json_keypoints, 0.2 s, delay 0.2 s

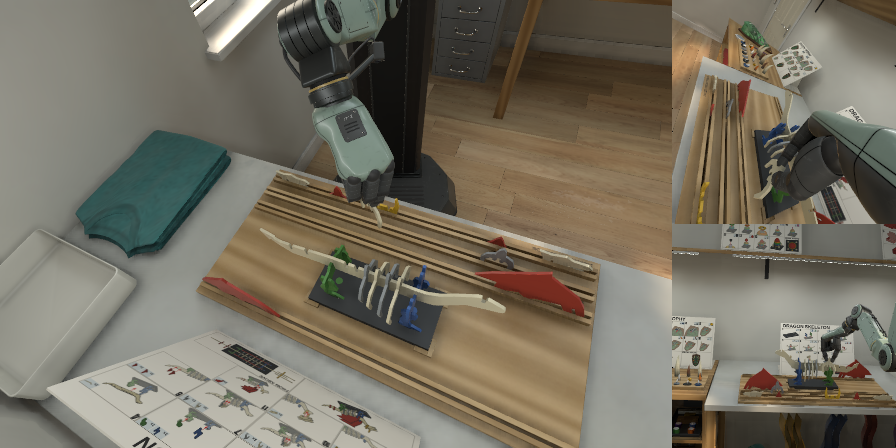R 586 -18 189, 6 -3 -100, 86 51 4, 2, tips 19 40 149, 22 68 150, 8 54 76, -14 51 67. Base. Camera 936 26 656, -52 -17 -84, -10 99 -14
{"arm": {"points": [578.1, -14.6, 308.5, 576.0, -24.0, 188.4, 595.2, -12.7, 189.2], "thumb": [19.3, 39.6, 148.7], "index": [21.6, 68.3, 150.4], "middle": [8.3, 53.8, 76.1], "ring": [-13.8, 51.0, 67.2]}, "base": [0.0, 0.0, 0.000]}

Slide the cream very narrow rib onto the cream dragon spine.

{"arm": {"points": [627.9, -17.3, 337.2, 622.0, -26.0, 217.3, 642.0, -25.5, 217.9], "thumb": [20.6, 49.4, 146.2], "index": [22.8, 58.4, 147.2], "middle": [8.3, 53.3, 76.3], "ring": [-13.7, 51.0, 67.2]}, "base": [0.2, 0.0, 0.000]}
